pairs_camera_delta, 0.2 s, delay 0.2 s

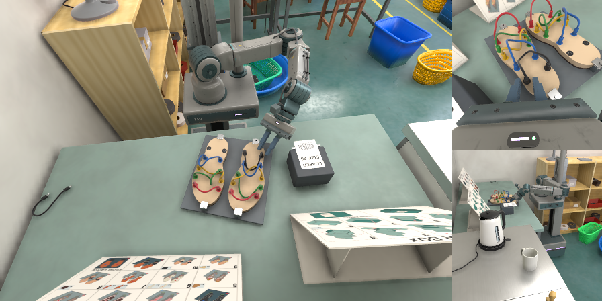R 140 -3 793, -45 85 27, -73 -52 44, 25. Camera 1516, -8 -57 -82

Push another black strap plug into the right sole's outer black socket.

position x=+1 y=-25 z=-5 rotation rx=+0.9 ry=+0.4 rz=-0.4
